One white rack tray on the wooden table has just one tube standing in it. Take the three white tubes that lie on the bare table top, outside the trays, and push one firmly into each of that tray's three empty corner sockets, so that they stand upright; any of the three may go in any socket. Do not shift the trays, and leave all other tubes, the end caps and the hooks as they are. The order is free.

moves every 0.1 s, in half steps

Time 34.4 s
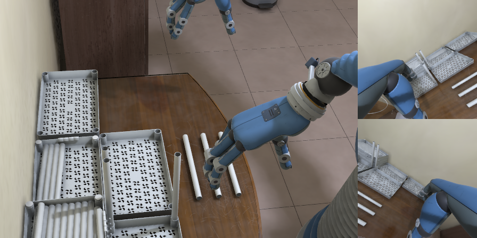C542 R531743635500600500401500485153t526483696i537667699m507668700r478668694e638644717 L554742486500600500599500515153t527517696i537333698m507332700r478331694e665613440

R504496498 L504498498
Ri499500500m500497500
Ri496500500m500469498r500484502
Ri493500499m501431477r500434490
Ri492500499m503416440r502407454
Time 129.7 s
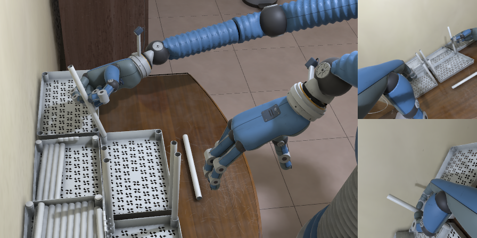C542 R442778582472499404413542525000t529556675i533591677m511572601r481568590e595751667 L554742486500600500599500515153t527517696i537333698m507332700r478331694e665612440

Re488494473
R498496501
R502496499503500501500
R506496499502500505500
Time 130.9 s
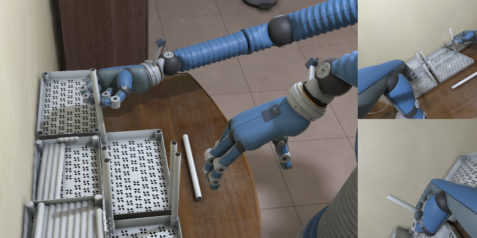C542 R451777579472501404405512528000t529556675i533591677m511572601r481568590e604764669 L554742486500600500599500515153t527517696i537333698m507332700r478331694e665612440

R513502499
R508504498
R505502498499500503500
R504502498
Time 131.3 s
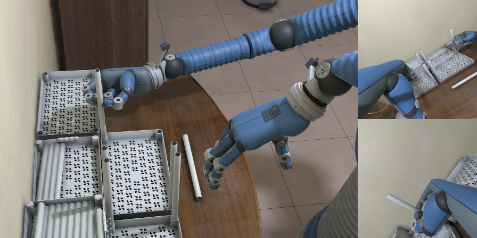C542 R452778579472500404404508528000t530556675i533591677m511572601r481568590e605767668 L554742486500600500599500515153t527517696i537333698m507332700r478331694e665612440

hold
hold
R503502501
hold
R503500501t501508497i501493497
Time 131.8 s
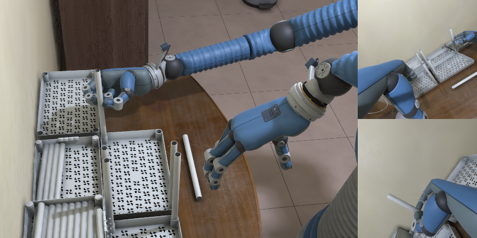C542 R452778579472500404404507528000t530556675i533591677m511572601r481568590e606767667 L554742485500600500599500515153t527517696i537333698m507332700r478331694e665612440

R503498501t499500500i500499500e489490490
R502496499t500498500i500501500
R502494499t500498500i500503500
R502492499t500497500i499504500
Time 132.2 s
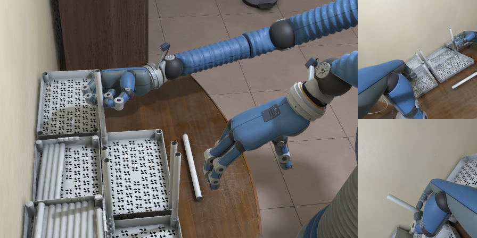C542 R452778579472500404404508528003t530553676i533593678m511572601r481568590e605766668 L554742485500600500599500515153t527517696i537333698m507332700r478331694e665612440

R502488499t500494500i499508500m500499505r500499504e486488493
R504486505m500498511r500498508e488488499
R507486515t500497500m500497512r500498508e491484509
R513480525m499500510r500499509
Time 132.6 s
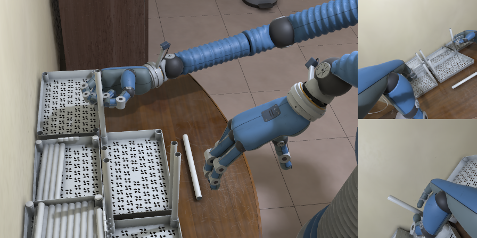C542 R452777580471500404404508528010t530548676i532601678m511569613r481566598e605764670 L554742485500600500599500515153t527517696i537333698m507332700r478331694e665612440

R520464535501498502500t500501500m499501507r500499508
R528438533m500500504r500499506
R532410527502498504500m500500503r500499503
R536384512502498505500r500499502
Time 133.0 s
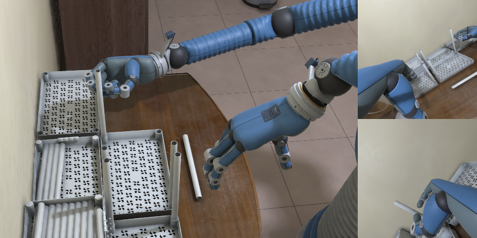C542 R456768586471500404404507529010t530549676i532601678m511569619r482565606e607761680 L554742486500600500599500515153t527517696i537333698m507332700r478331694e665612440

R537366499503498507500r500500501
R534360489503498507500
R527362481502498508500
R515382469502496508500
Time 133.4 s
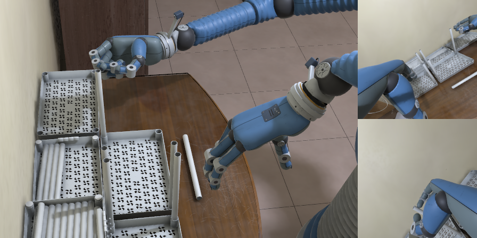C542 R461747584471500404404503529010t530549676i532601678m511570619r482565606e606748692 L554742486500600500599500515153t527517696i537333698m507332700r478331694e665612440

R500416456
R492454449
R490484454501498502500
R495498469
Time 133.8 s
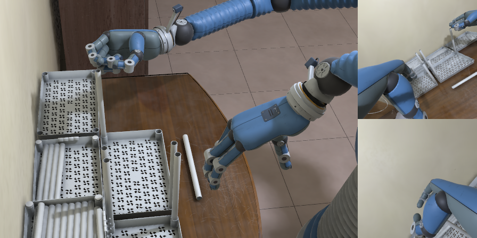C542 R460740577472500404404501528010t530549676i532601678m511570619r482565606e602741691 L554742486500600500599500515153t527517696i537333698m507332700r478331694e665612440

R500502485
hold
hold
hold
hold
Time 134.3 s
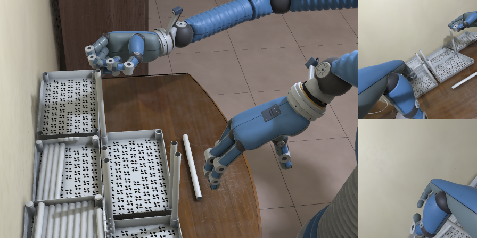C542 R460740576472500404404500528010t530549676i532601678m511570619r482565606e601742690 L554742486500600500599500515153t527517696i537333698m507332700r478331694e665612440

hold
hold
R503494497
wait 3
R504496498
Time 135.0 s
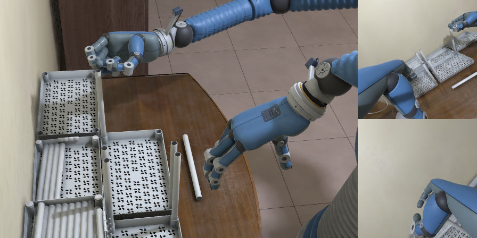C542 R460740575472500404404501528010t530549676i532601678m511570619r482565606e601742689 L554742486500600500599500515153t527517696i537333698m507332700r478331694e665612440

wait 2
R505508498
R505520498
R505526498
R504522498
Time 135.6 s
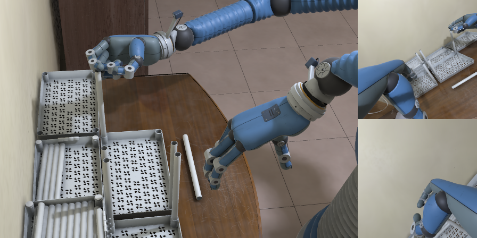C542 R460743575472500404404501528010t530549676i532601678m511570619r482565606e602744689 L554742486500600500599500515153t527517696i537333698m507332700r478331694e665612440

R504514500
R507512501
R508512503i499501501
R506516504
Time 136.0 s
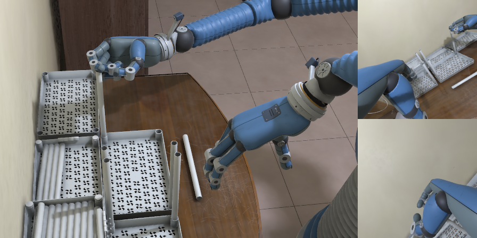C542 R461744576472500404404500528010t530549676i532601678m511570619r482565606e603746688 L554742486500600500599500515153t527517696i537333698m507332700r478331694e665612440

R506520504 L502498499
R505524502
R505526502
R504528500
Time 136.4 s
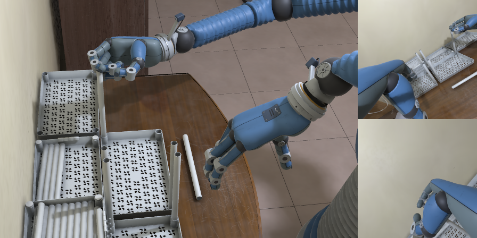C542 R461745576472500404404498528010t530549676i533601678m511570619r482565606e604748688 L554742485500600500599500515153t527517696i537333698m507332700r478331694e665612440

hold
Ri498501501
Ri497502501
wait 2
R503532501
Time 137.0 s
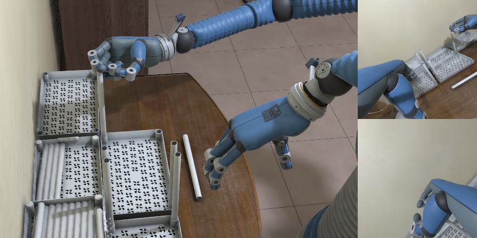C542 R461745576472500404404497528010t530549676i532601678m511570619r482565606e604749687 L554742485500600500599500515153t527517696i537333698m507332700r478331694e664612440

R503536501
R503540501
R503546501i497503500
R503550501
